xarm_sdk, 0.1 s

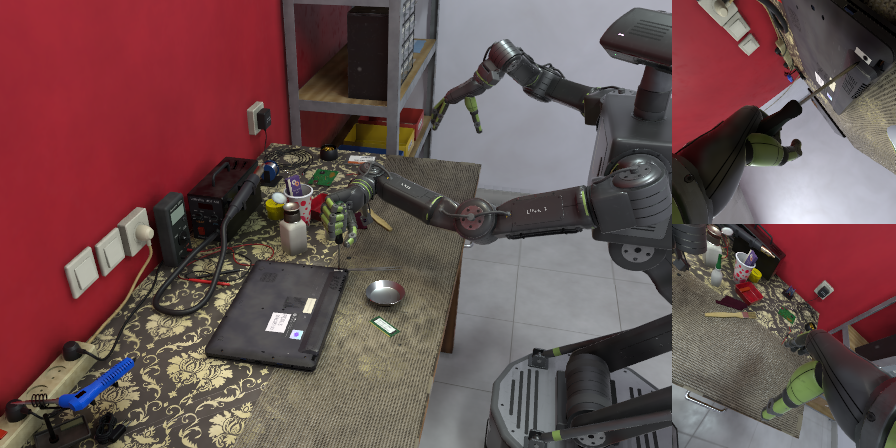R 441 -227 218, 0 0 -100, 100 0 0, 96, tips 15 -12 123, 21 106 124, 4 106 125, -13 107 122, -28 104 102. L 609 290 160, -46 89 -7, -89 -45 4, 0, tips 34 -44 120, 20 -42 65, 5 -40 65, -10 -37 60, -22 -37 55. Camera 285 1382 880, 26 -82 -52, -96 -29 -2
right.set_servo_cartesian([440.7, -226.6, 217.9, -179.8, 0.0, 90.0])
right.set_gripper_position(850)
right.move_thumb(15.0, -12.0, 123.1)
right.move_index(21.1, 105.7, 124.2)
right.move_middle(4.0, 106.3, 125.3)
right.move_ring(-12.5, 106.7, 121.6)
right.move_little(-28.1, 104.4, 102.2)
left.set_servo_cartesian([609.4, 290.2, 159.6, 152.7, 85.5, -90.2])
left.set_gripper_position(0)
left.move_thumb(34.4, -43.7, 119.7)
left.move_index(20.0, -41.9, 64.9)
left.move_middle(4.8, -39.9, 64.7)
left.move_ring(-10.2, -37.2, 60.4)
left.move_little(-22.4, -36.8, 55.4)

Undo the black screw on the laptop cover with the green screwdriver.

right.set_servo_cartesian([439.4, -226.6, 218.6, -179.9, 0.1, 90.0])
left.set_servo_cartesian([616.5, 293.0, 168.7, 148.5, 85.9, -100.9])
left.move_thumb(34.4, -44.5, 119.5)
left.move_index(21.0, -43.9, 59.9)
left.move_middle(4.1, -41.0, 61.9)
left.move_ring(-10.2, -39.2, 54.4)
left.move_little(-21.4, -39.7, 52.4)
